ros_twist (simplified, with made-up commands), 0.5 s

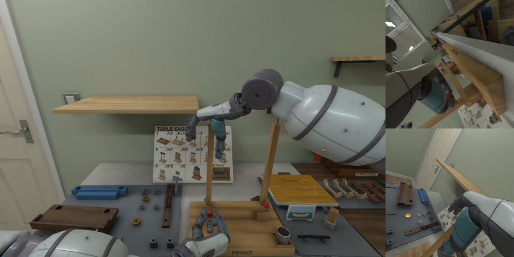R 772 -38 1140, 15 15 -98, 68 70 22, 100, tips 21 -2 153, 34 118 155, 10 118 155. L 694 -55 921, 100 -4 0, 4 100 9, 2, tips 21 -44 153, 24 -76 154, 9 -56 78. Base. Head 0 20. Camera 240 0 1388, 94 0 -34, 0 -100 0

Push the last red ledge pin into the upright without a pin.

right_twist: {linear: {x: 0.000, y: 0.000, z: 0.000}, angular: {x: 0.00, y: 0.00, z: 0.00}}
right_gripper: {position: 0.100}
right_thumb: {thumb_x: 0.000, thumb_y: 0.000, thumb_z: 0.000}
right_index: {index_x: 0.000, index_y: 0.000, index_z: 0.000}
right_middle: {middle_x: 0.000, middle_y: 0.000, middle_z: 0.000}
left_twist: {linear: {x: 0.013, y: -0.002, z: 0.003}, angular: {x: 0.00, y: 0.00, z: 0.00}}
left_gripper: {position: 0.000}
left_thumb: {thumb_x: 0.000, thumb_y: 0.000, thumb_z: 0.000}
left_index: {index_x: 0.000, index_y: 0.000, index_z: 0.000}
left_middle: {middle_x: 0.000, middle_y: 0.000, middle_z: 0.000}
cmd_vel: {linear: {x: 0.000, y: 0.000}, angular: {z: 0.000}}
head: {pan: 0.00, tilt: 0.00}
